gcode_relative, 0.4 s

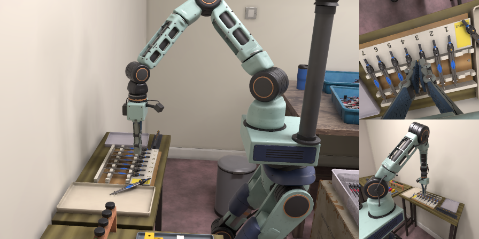R 478 15 886, 0 0 -100, 2 100 0, 2. Base. Camera 300 1355 1471, 2 -94 -33, -100 -3 4

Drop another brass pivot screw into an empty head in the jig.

G91 G1 X6.2 Y38.3 Z-25.3 A0.0 B0.0 C0.0 S0.0
